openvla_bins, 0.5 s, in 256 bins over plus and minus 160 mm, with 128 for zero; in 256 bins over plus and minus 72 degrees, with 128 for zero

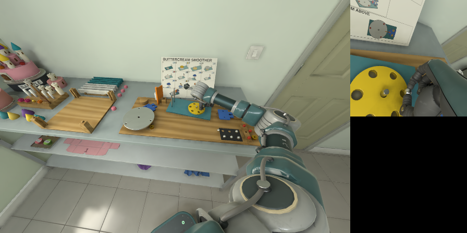R 188 -53 764, 2 68 73, 71 -53 46, 3, tips 18 33 106, 19 58 108, 7 45 65, -10 41 58, -22 41 52. Base. Head -29 46. Camera 553, 0 -69 -72

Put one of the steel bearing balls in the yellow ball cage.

127 130 133 128 128 128 0 128 128 128 128 128 128 128 128 128 127 129 127 128 128 128 128 128 128 128 128
